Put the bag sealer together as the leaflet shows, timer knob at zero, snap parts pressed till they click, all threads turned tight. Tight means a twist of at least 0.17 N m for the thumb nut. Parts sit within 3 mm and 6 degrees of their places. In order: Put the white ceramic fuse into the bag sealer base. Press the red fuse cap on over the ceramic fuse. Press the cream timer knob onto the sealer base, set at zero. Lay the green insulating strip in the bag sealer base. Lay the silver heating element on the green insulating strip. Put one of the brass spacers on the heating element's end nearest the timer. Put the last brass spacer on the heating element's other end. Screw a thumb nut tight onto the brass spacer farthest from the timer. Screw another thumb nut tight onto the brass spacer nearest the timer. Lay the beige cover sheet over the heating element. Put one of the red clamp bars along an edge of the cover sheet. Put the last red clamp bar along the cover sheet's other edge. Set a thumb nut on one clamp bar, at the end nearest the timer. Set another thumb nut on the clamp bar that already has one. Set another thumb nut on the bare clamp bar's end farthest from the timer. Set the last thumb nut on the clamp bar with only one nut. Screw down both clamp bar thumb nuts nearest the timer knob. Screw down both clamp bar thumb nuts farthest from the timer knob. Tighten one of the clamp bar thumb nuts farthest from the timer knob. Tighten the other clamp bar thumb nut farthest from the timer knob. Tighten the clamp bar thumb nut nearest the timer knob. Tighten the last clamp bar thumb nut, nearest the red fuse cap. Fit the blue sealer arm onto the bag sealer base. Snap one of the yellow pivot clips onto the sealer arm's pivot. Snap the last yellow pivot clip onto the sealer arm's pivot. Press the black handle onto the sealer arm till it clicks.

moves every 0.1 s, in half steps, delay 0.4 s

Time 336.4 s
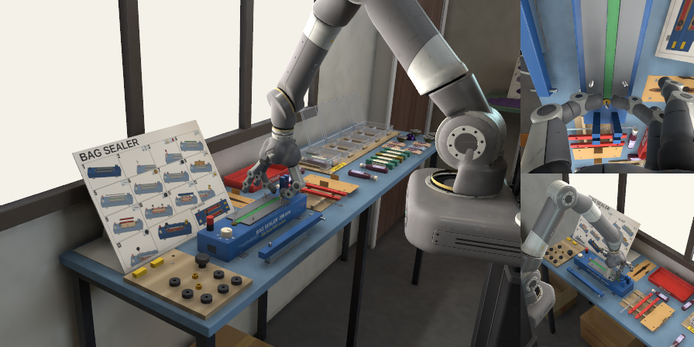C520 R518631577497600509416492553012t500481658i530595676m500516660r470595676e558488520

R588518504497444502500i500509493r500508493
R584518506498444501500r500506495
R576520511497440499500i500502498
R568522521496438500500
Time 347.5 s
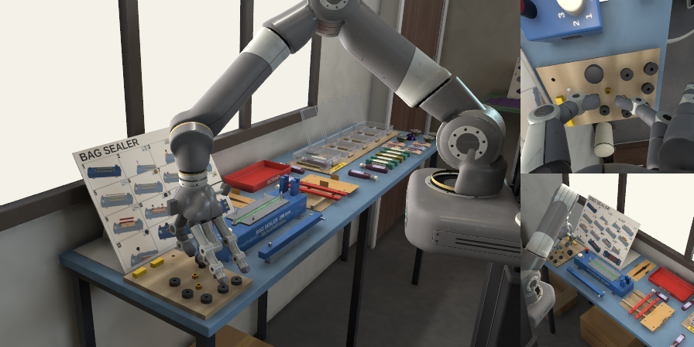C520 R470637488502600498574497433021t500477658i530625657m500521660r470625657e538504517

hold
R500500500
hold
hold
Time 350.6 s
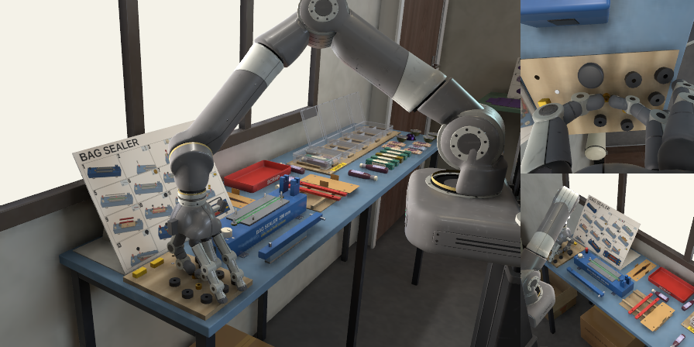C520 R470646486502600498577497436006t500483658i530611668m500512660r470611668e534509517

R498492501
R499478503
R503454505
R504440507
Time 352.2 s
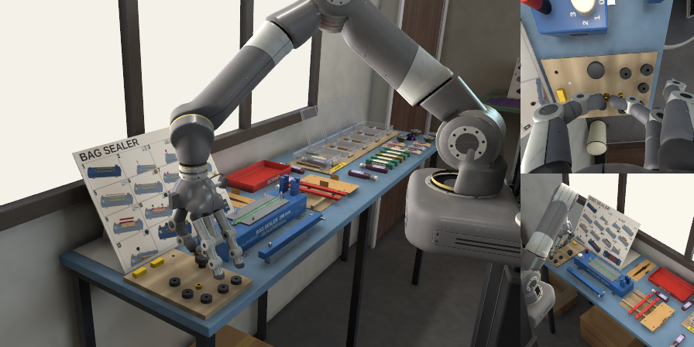C520 R471632488502600498577497436006t500483658i530599675m500512660r470600675e541501517

R543488610500520500500
R543490610500520500500
R541494602502516499500
R535502585501514497500
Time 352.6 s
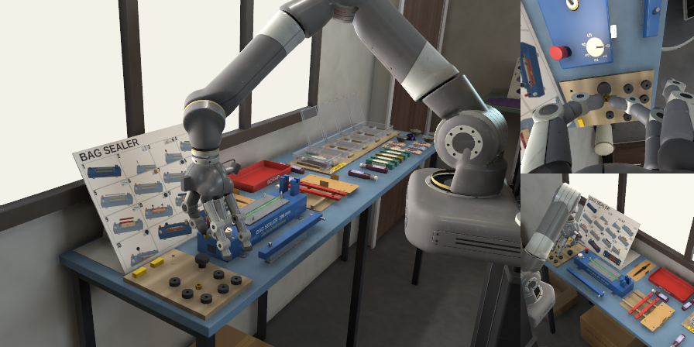C520 R477627503502600498571497429006t500483658i530599675m500512660r470600675e549496523

R519516549
R506524517500504500500
R498520501
R499508498
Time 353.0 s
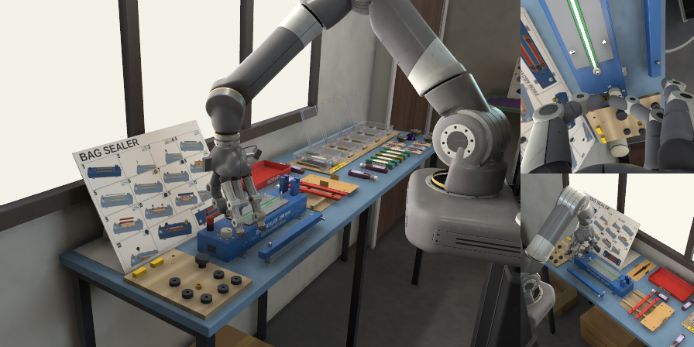C520 R486625527501600497560497420006t500483658i530599675m500512660r470600675e560492531

hold
hold
hold
R500504500
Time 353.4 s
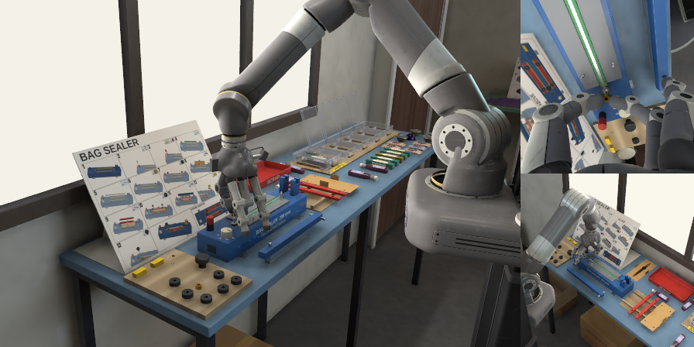C520 R488630533502600497557496418006t500483659i530599675m500512660r470600675e560494535

R501508502
R501514502
R502518499
R502518499
R500512500
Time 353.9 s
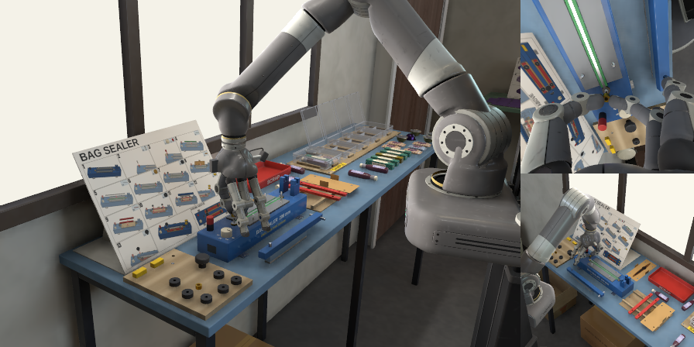C520 R489630533502600497557497418006t500483659i530599675m500512660r470600675e560494535

hold
R500500500
hold
Rt500505496i500499500m500494497
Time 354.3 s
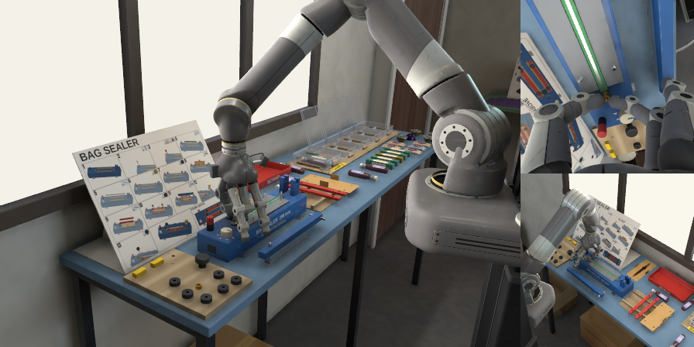C520 R489633533502600497557497418006t500483658i530599675m500512660r470600675e559496535

R500500500t500504497m500495498
Rt500501499i500501500m500498499
Rt500499501i500501500m500501500
Rt500497500m500502499
Rt500496500m500504499
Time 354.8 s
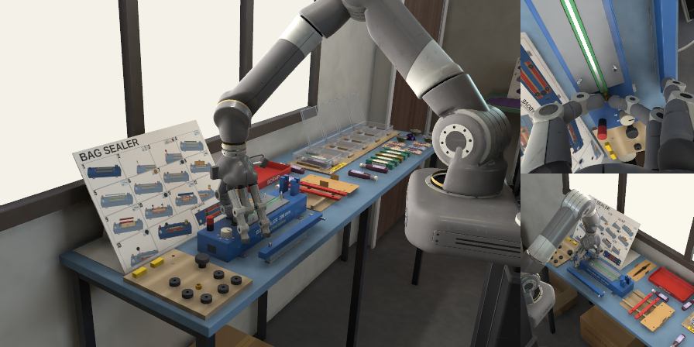C520 R489634533502600497557497418006t500483658i530599675m500512660r470600675e558496536

Rt500493500i500509494m500508500r500509494
Rt500495500i500517489r500514491
Ri500519487r500519487
Ri500515489r500515489
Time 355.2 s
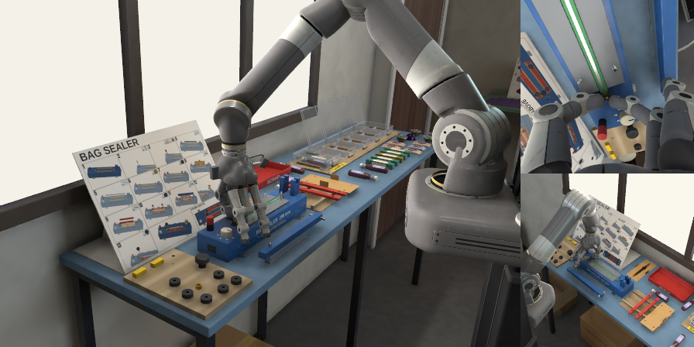C520 R489634533502600497557497418007t500483658i530600675m500513660r470600675e558496536

Ri500509492r500511491
R500498500i500506495
R500488500r500504497
R499472498
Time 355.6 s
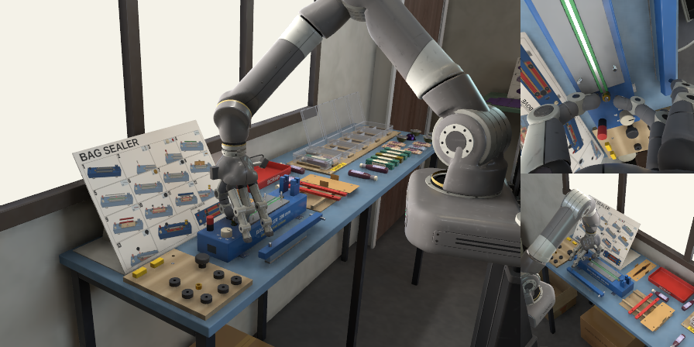C520 R489634533502600497557497418020t500477658i530614666m500520660r470612667e558496536

R498452494500504500500t500501500
R496444486500512500500
R490470461500536500500
R482506434500560500500
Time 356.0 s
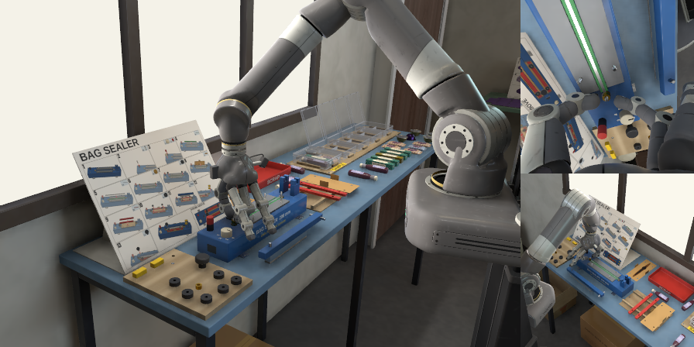C520 R489632533502600497557497418022t500476658i530624657m500521660r470625657e560494535

R478526420501572497500
R477526415500578500500
R476526413500580500500
R478528412500580500500
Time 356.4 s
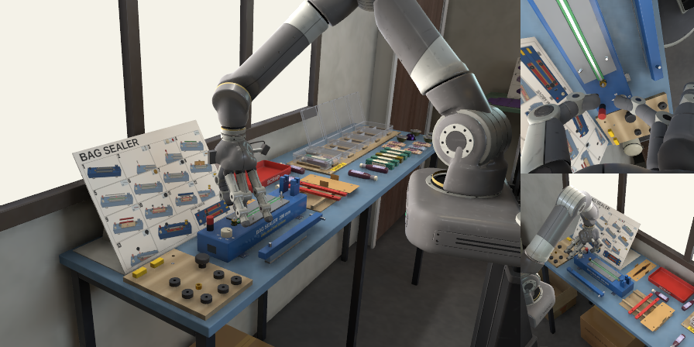C520 R487624527501600497539497408021t500477658i530624657m500521660r470625657e560490528

R477530411500580500500
R477528411500582500500
R475526412501580502500
R477526415501576502500
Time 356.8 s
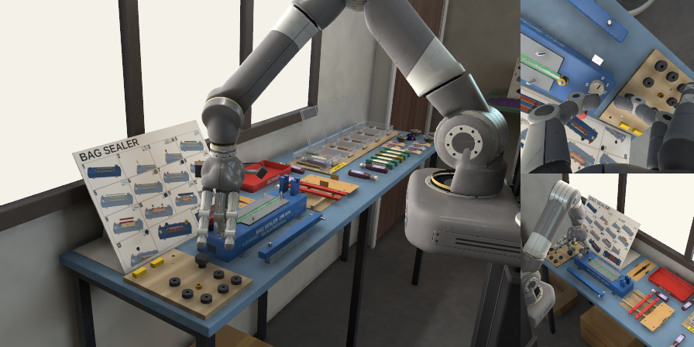C520 R482629511500600497488497401021t500477658i530624657m500521660r470625657e552491519

R480522427499566503500
R484516441498554501500
R490514461498536501500
R496512479500520500500
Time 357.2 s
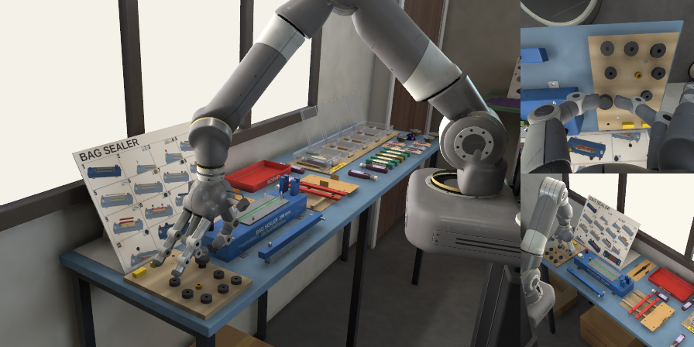C520 R477636491499600498432498427021t500477658i530624657m500521660r470625657e543494503

R497506492500508500500
R498504497
hold
hold
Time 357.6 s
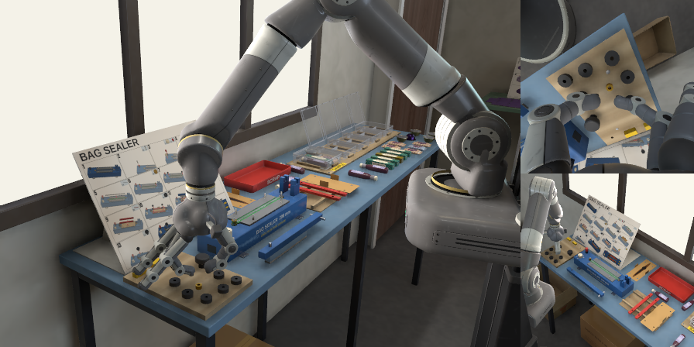C520 R473640478498600499408497461021t500477658i530624657m500521660r470625657e539497491

hold
R501508497
R501518494
R502524496
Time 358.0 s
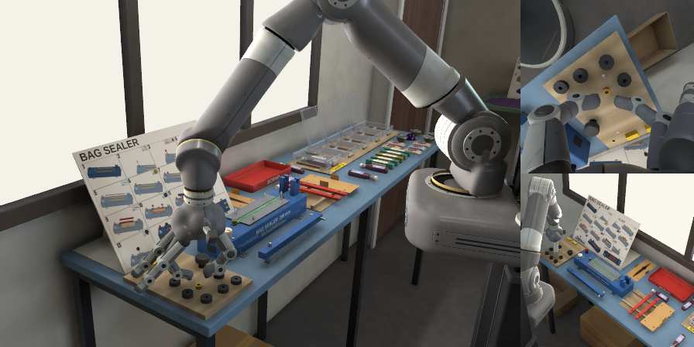C520 R473642477498600499407497465021t500477658i530624657m500521660r470625657e538498490

R500520500
R500512500
R500504500
hold
Rt500504500m500496500
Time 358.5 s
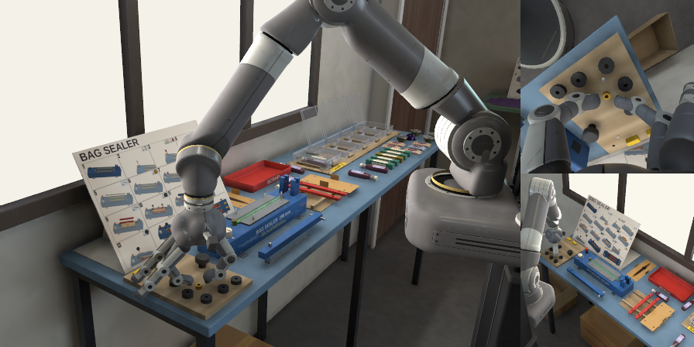C520 R473646476498600499407497464021t500477658i530624657m500521660r470625657e536500489

Rt500505500m500495500
Rm500495500
Rt500504500m500495500
Rt500503500m500495500
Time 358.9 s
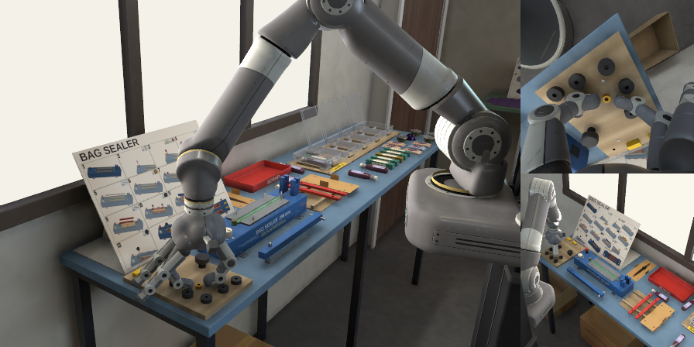C520 R473646476498600499407497464021t500477658i530624657m500521660r470625657e535500489

Rt500504500m500495500
Rt500504500m500495500
Rt500500499m500499499
Rt500501498i500498501m500496497r500499501
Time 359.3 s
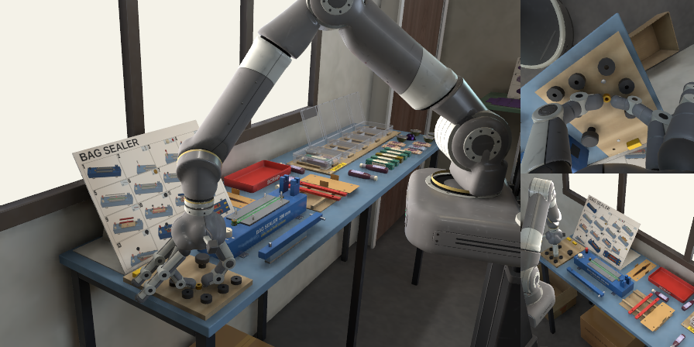C520 R473646476498600499407497464009t500482658i530624657m500515660r470625657e535500489

Rt500503497i500494505m500493496r500495505
Rt500504497i500493506m500493496r500491508
Rt500505497i500492506
Ri500492506r500492506
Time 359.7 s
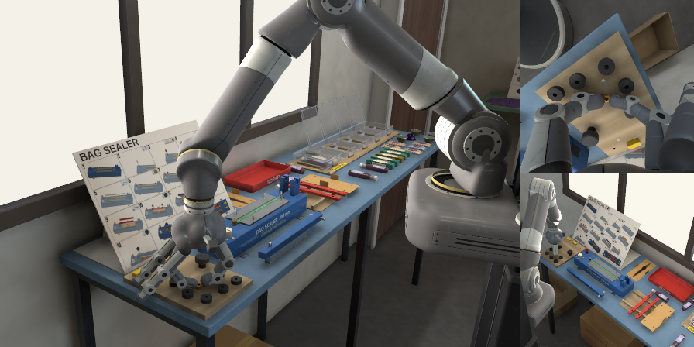C520 R473646476498600499407497464006t500483659i530624658m500513660r470624657e535500489

Ri500492506r500492506
Ri500492505r500492505
Ri500492505r500493504
Ri500492505
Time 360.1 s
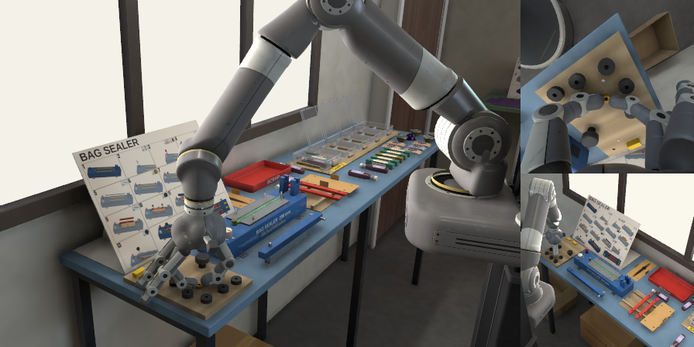C520 R473646476498600499407497464006t500483658i530615664m500512660r470616664e535500489

Ri500492505r500493504
Ri500493504r500492505
R501498502
R503488501500502500500
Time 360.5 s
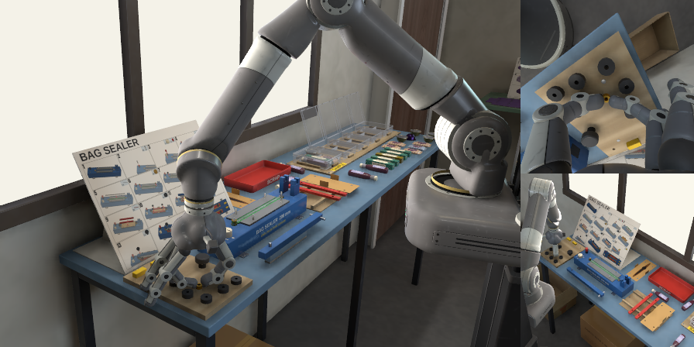C520 R473646476498600499407497464006t500483658i530606671m500512660r470607670e535500489

R501476502r500496502
R502456506500502500500
R504440510500504500500i500499500r500499500
R506448510r500498501
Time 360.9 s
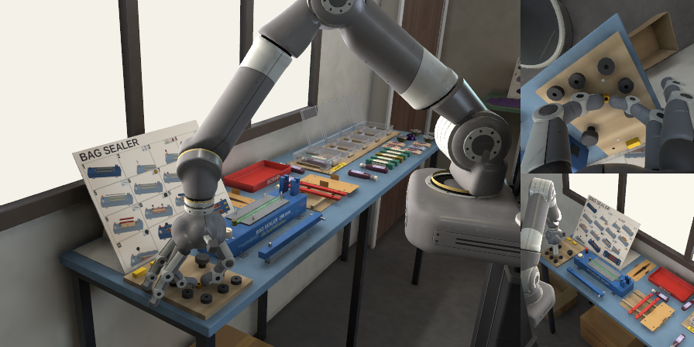C520 R473646476497600499407497464006t500483658i530599675m500512660r470604672e536500489

R504466507
R499486503i500497501r500497501
hold
R500500500
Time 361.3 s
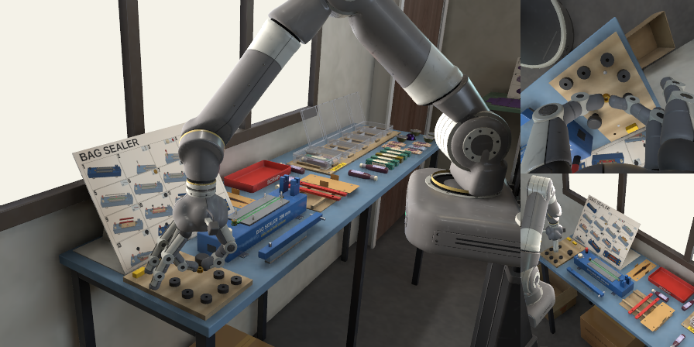C520 R474636478496600499406496467006t500483658i530597675m500512660r470600674e541494490

Rr500498501
R501498502
R503484505500502500500
R508472516500504500500
R522472550500510500500
R536478584500516500500
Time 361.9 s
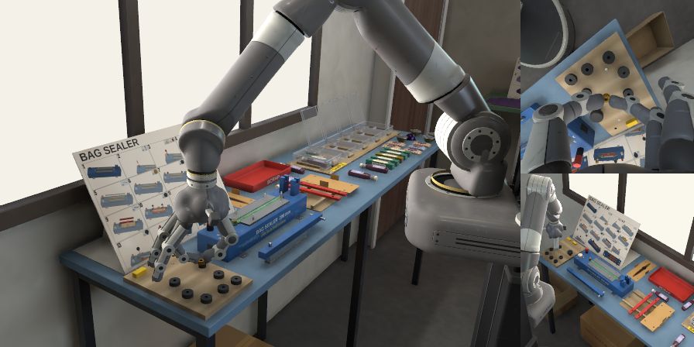C520 R474633478497600499406497467006t500483658i530595676m500512660r470596676e543492491

R547480605499520498500
R551480614499520498500
R552480616502522499500
R552482616502522499500
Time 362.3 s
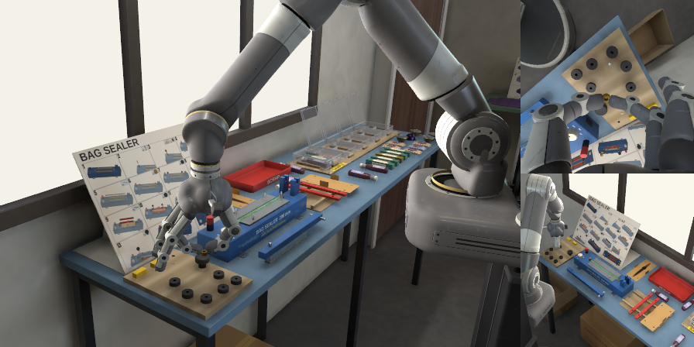C520 R476628483497600499405497470006t500483658i530595676m500512660r470595676e547488493

R551484614499522498500
R550488617499522498500
R550498617502522499500
R551506614502522499500
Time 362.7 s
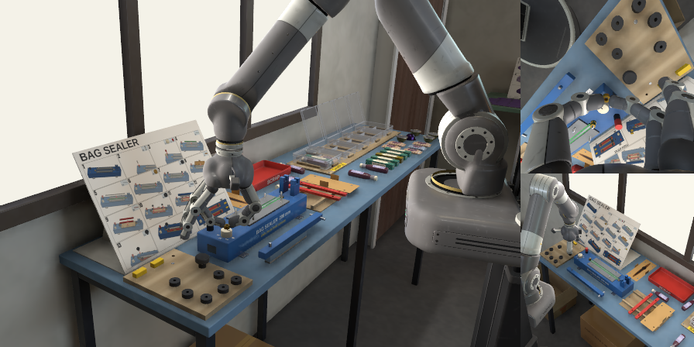C520 R487624508496600500401496486006t500483658i530595676m500512660r470595676e557482502

R552514616502522499500
R552518616500522500500
R552518616500522500500
R551518614502520499500
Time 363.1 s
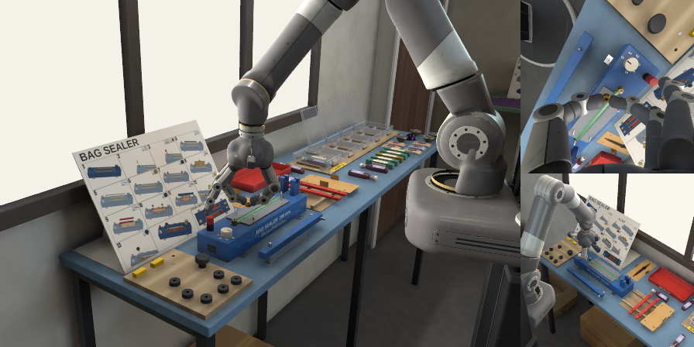C520 R498621533497600500400497502006t500483658i530595676m500512660r470595676e564480510

R549518607502520499500
R542516596500518500500
R530514566500512500500
R518512536503508501500
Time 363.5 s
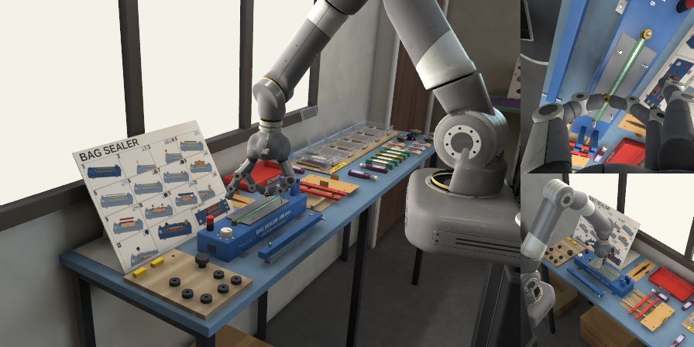C520 R510625559497600500402497520006t500483658i530595676m500512660r470595676e566482521

R507506515
R502502503
hold
hold
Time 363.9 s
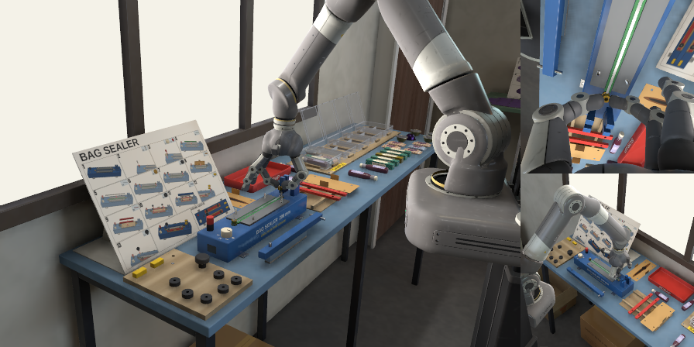C520 R519629579497600500405498532006t500483658i530595676m500512660r470595676e567487531

hold
R497504499
R497510499
R497516499
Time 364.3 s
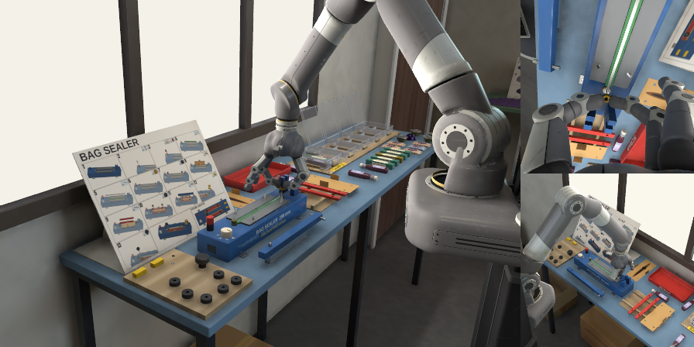C520 R520630582497600501406497533006t500483658i530595676m500512660r470595676e567487532

R499518498
R500516500
R500512500
R500506500
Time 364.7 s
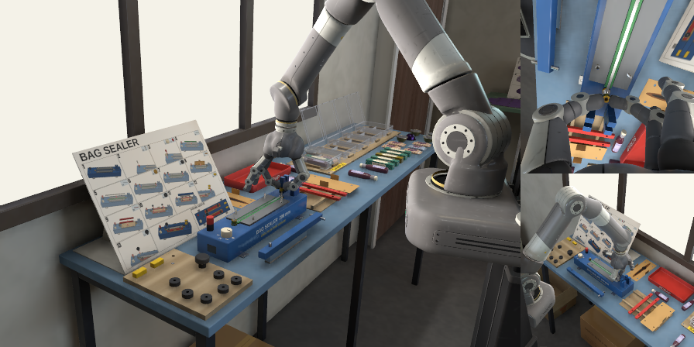C520 R520631581497600501406497533006t500483658i530595676m500512660r470595676e567488532

hold
hold
Rt500504498m500495498
Rt500501499m500498499
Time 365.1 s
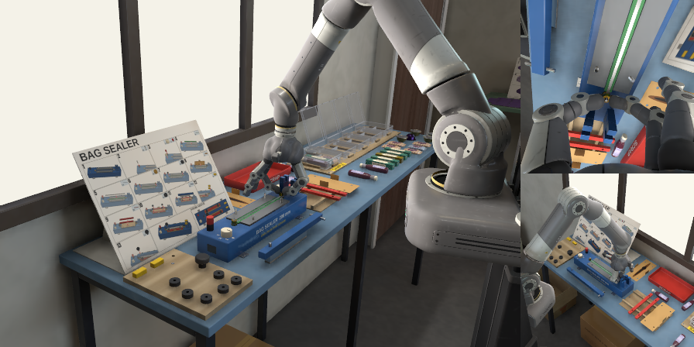C520 R520634581497600501406497533006t500483658i530595676m500512660r470595676e565490534

Rt500499500m500501500
Rt500497500m500502500
Rt500496500m500504500
Rt500494500i500511494m500508500r500511494
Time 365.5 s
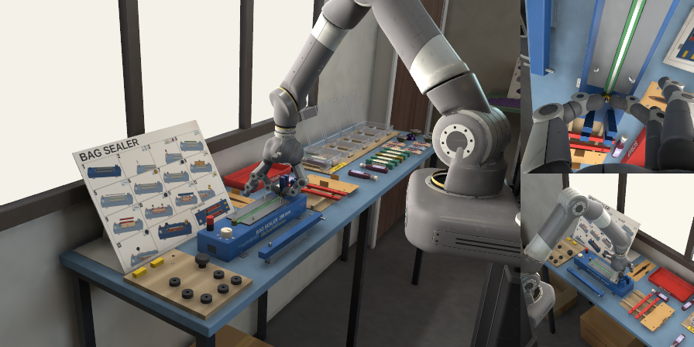C520 R520634581497600501406497533006t500483658i530595676m500512660r470595676e565490534

Ri500519489r500517491
Rt500497500i500520488r500520488
Ri500518488r500516489
Ri500512491r500512490
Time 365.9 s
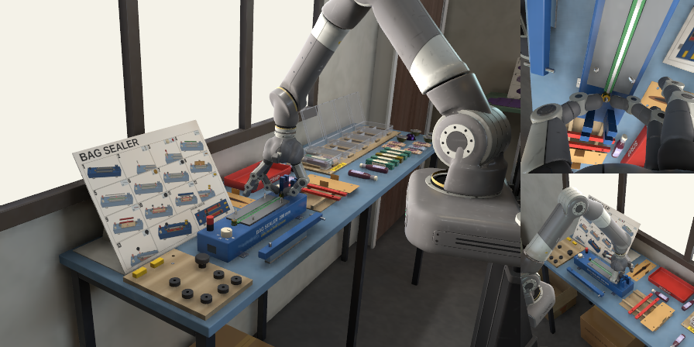C520 R520634581497600501406497533012t500480658i530595676m500515660r470595676e565490534

R500496500i500508494r500509493
R500486500i500504496r500506495
R500476496t500497500i500502498m500504500
R494468475t500496500m500505500
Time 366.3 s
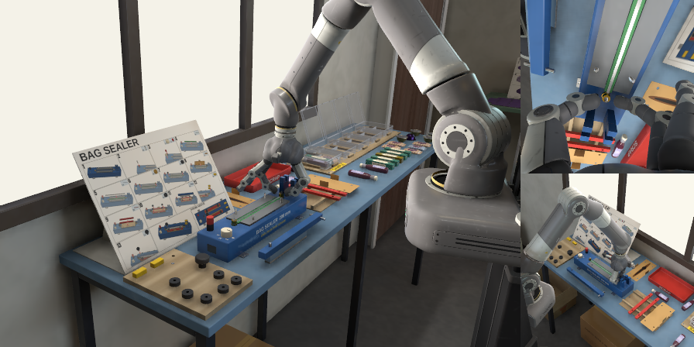C520 R520634581497600501406497533021t500477658i530618662m500521660r470617663e565490534

R484468449499498498500t500496500r500503497
R474476417500496500500i500503497
R466486394500496500500i500503497r500504496
R464490383500496500500i500503497
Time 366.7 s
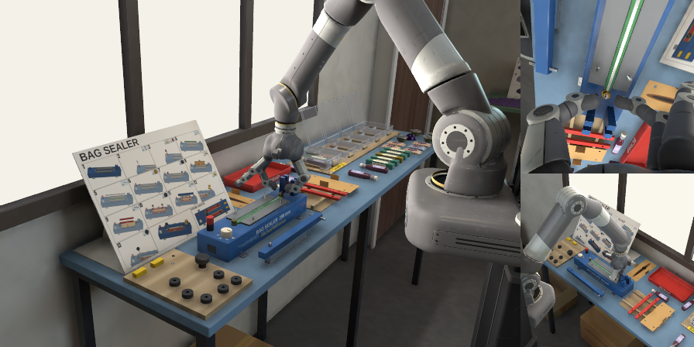C520 R519631580497600501406497533024t500475658i530621660m500523660r470622659e566488532

R463492381500494500500i500503497
R463492381i500503497r500504496
R464494383497496499500i500506494
R464500383497494499500
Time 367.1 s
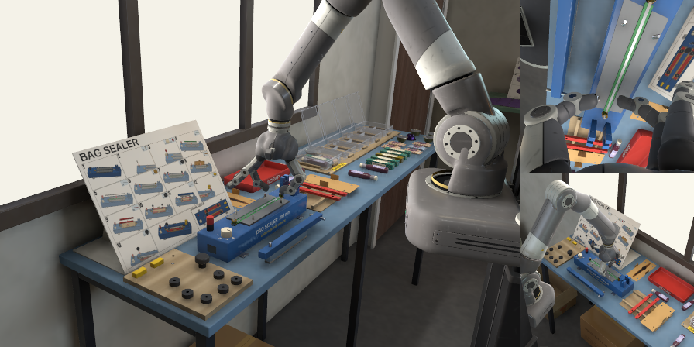C520 R512626558497600502405496531030t500472658i530619662m500526660r470622659e566481518

R464508383
R464516383500496500500
R464522383500494500500
R465526385498494501500
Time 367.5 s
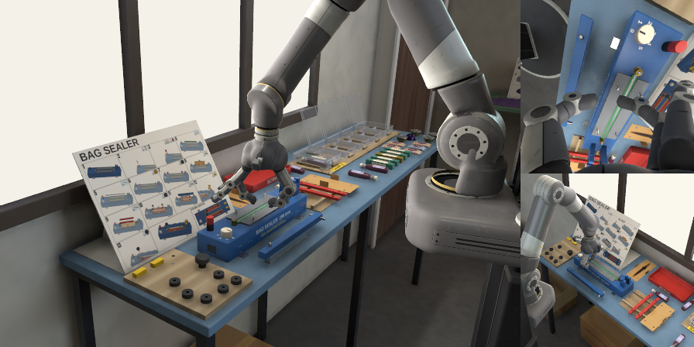C520 R504625532497600501404497527031t500472658i530618663m500526660r470622660e564479507

R465528385498496501500
R465528385499496503500
R464528388499496503500
R467530395500496500500
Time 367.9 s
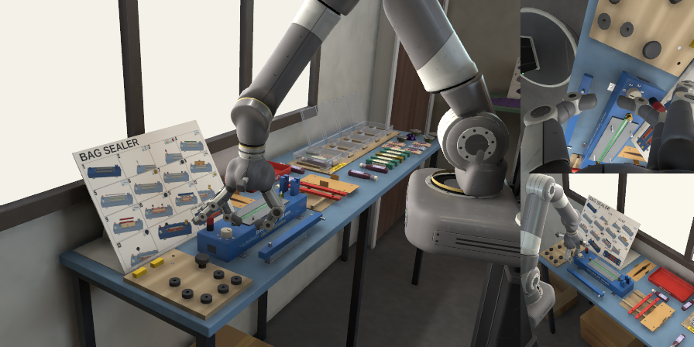C520 R497628509497600501403497524031t500472658i530619662m500526660r470622660e559480499

R471532409500496500500
R485532446
R495530482
R500520500
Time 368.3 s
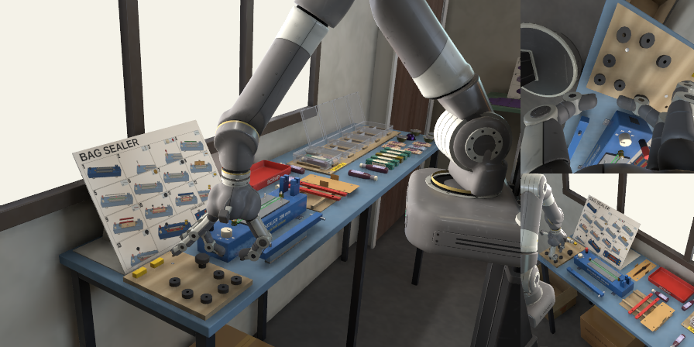C520 R489635484496600501402496521031t500472658i530619662m500526660r470622660e551485487

hold
hold
hold
hold
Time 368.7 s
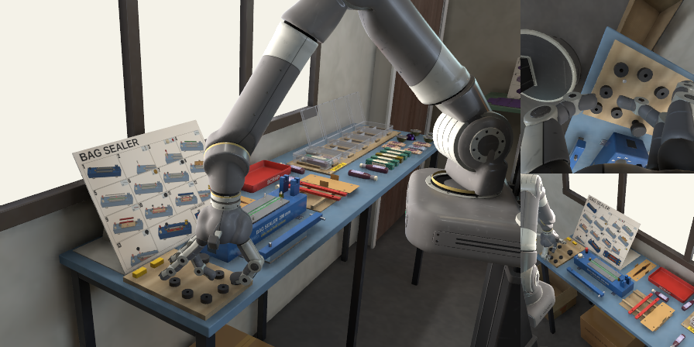C520 R486642474497600501402497520031t500472658i530619662m500526660r470622660e545491480

hold
R499512498
R501522497
R501526497
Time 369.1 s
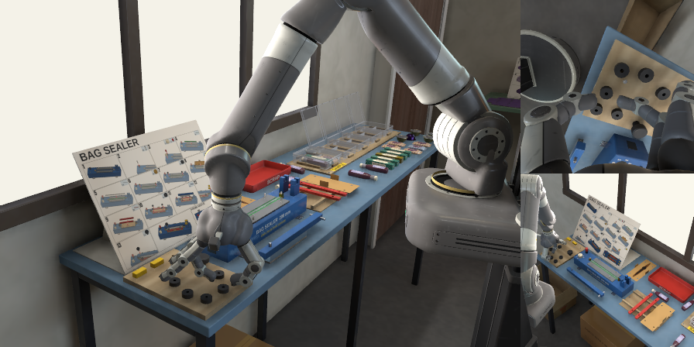C520 R486642474496600501402496520031t500472658i530619662m500526660r470622660e544491480

R500522500t500504500m500496500r500503497
R500514500t500505500m500495500
Rt500505500m500495500
hold
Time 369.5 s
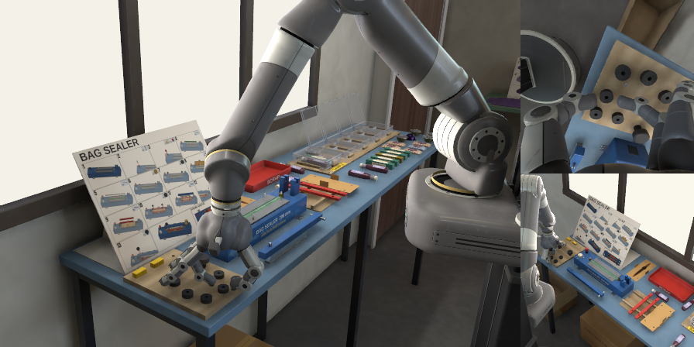C520 R486645473496600501402496520031t500472658i530619662m500526660r470622660e543493480

Rt500500499m500497499
Rt500506496i500503497m500486493r500501499
Rt500512492i500499500m500477486r500497502
Rt500514492i500496503m500477486r500494505
